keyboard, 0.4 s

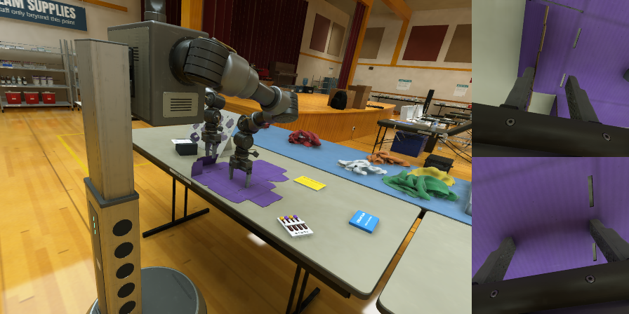R 68 504 1075, 0 100 0, 71 0 -71, 100. L -90 436 1226, 5 100 -4, 71 -6 -70, 43. Base. Camera 1319, 4 33 94, 99 -11 0

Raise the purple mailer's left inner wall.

L> a16 f38 w17 k3 l3
